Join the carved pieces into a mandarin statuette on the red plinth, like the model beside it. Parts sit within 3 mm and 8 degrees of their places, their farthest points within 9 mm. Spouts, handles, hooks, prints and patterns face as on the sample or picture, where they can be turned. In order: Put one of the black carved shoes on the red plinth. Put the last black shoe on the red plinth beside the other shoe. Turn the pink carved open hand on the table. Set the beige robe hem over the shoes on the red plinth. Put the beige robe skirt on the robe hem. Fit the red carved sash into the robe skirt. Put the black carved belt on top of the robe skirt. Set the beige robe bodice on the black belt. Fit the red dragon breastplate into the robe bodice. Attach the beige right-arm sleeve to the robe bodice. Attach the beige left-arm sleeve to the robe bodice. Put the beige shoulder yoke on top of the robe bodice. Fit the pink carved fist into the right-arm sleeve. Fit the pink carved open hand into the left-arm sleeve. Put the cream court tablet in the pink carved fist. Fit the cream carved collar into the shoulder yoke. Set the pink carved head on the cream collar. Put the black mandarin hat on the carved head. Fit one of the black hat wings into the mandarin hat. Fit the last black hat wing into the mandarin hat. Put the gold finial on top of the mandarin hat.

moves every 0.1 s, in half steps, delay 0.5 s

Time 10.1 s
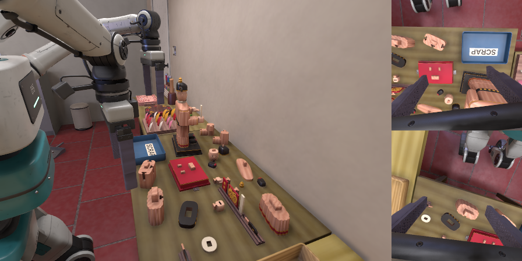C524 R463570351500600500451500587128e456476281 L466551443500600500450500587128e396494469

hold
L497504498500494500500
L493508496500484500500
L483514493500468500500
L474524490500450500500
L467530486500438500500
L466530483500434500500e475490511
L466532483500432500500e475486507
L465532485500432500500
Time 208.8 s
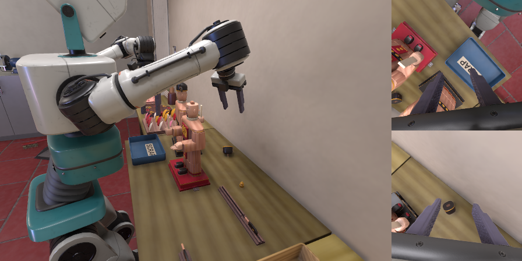C524 R549566465530586541581500442068e522501363 L459570453500600500404500527057e419508517

R478556502532472495500
R482586499522482498500
R489592499513490498500
R493594501505494499500
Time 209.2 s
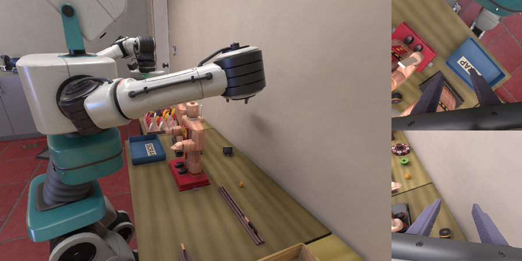C524 R551558471518561577597500477068e526513344 L459570453501600500404500527057e419508517

R496594500503496499500
R496592500
R497592501
R500590500
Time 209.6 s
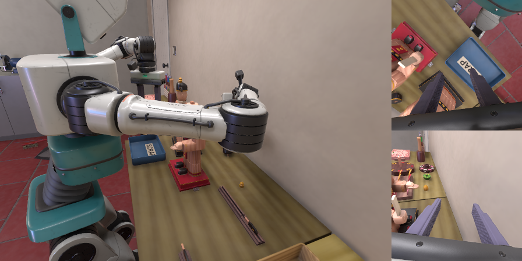C524 R547567471501539592600501498068e527536337 L459570453500600500404500527057e418508517

R500588500
R500570500
R500550500500500500500
R500526500
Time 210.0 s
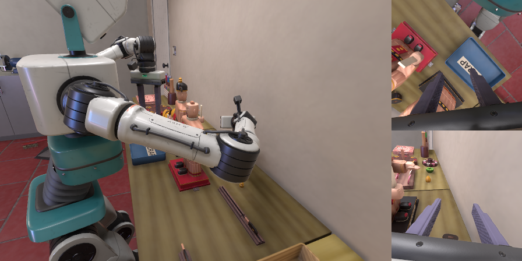C524 R546587471499537593600500502068e524552337 L459570453500600500404500527057e419508517

hold
hold
hold
R500512500
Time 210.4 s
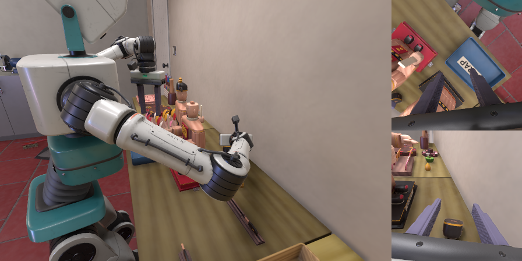C524 R546605471498537593600500502068e520565340 L459570453500600500404500527057e419508517

R501526503
R498534503
R502536501500502500500
R500536500
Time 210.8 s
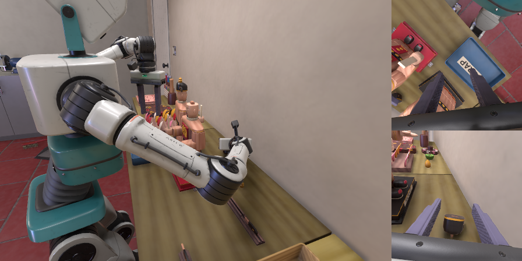C524 R546609471498537593600500502068e519567341 L459570453500600500404500527057e419508517

R500532500
R500530500
R500526500
R500514500
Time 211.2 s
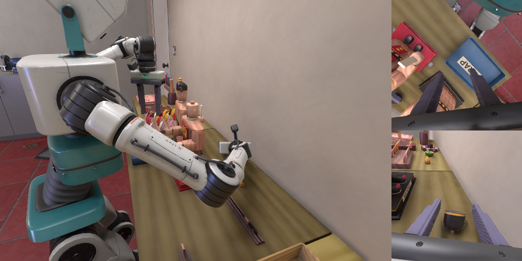C524 R546614471498537593600500502068e517570342 L459570453500600500404500527057e419508517

hold
hold
hold
R501500498500500500460
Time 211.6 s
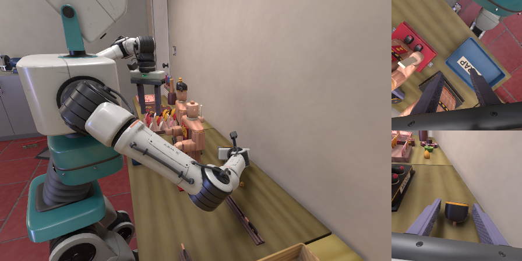C524 R546621471499537593600500501068e514575344 L459570453500600500404500527057e419508517

R500500500500500500460
R500500500500500500460
hold
hold
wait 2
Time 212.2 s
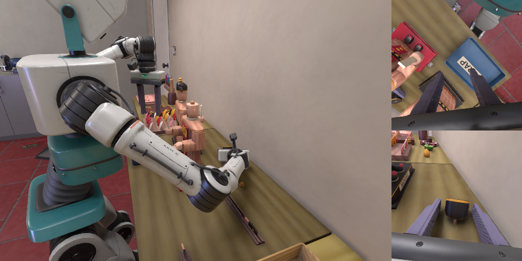C524 R546622471499537593600500501068e514576344 L459570453500600500404500527057e419508517

hold
R500500500500500500460
R500500500500500500490
R500500500500500500490
R500500500500500500490
R500498500
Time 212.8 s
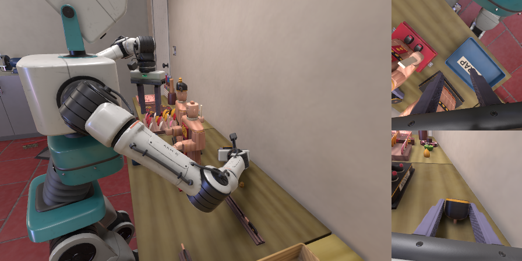C524 R546622471499537593600500501048e513576344 L459570453500600500404500527057e419508517

R502484501
R502468501
R500450500
R500440496497498501500
R506454473482494499500e540414482
R515476446462490499500e546386485
R522498421445486496500
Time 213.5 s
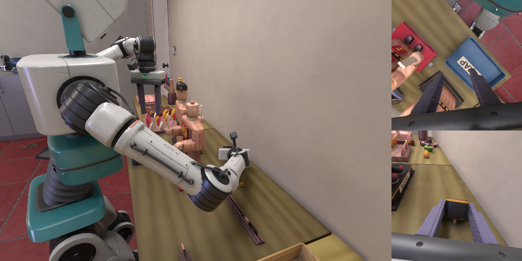C524 R546620471499537593600500501048e514575344 L459570453500600500404500527057e419508517

R527514405434484495500
R529516397431484493500
R530514395430484490500
R532512396431484488500
